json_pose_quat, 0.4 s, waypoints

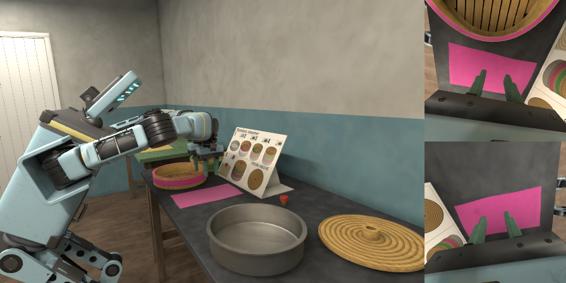R 605 -104 923, -1 -1 -100, -99 -15 1, 38. L 586 8 922, 1 0 -100, 99 16 1, 39. Base. Camera 344 -1155 1267, 25 95 -18, 96 -26 -6
{"right": {"position": [0.605, -0.104, 0.923], "rotation": [0.004, 0.760, -0.650, 0.000], "gripper": 0.038}, "left": {"position": [0.586, 0.008, 0.922], "rotation": [0.001, 0.650, 0.760, 0.004], "gripper": 0.039}, "base": [0.000, 0.000, 0.000]}

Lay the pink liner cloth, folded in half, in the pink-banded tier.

{"right": {"position": [0.601, -0.103, 0.814], "rotation": [0.000, 0.757, -0.654, 0.000]}, "left": {"position": [0.586, 0.007, 0.814], "rotation": [0.000, 0.657, 0.754, 0.001]}}
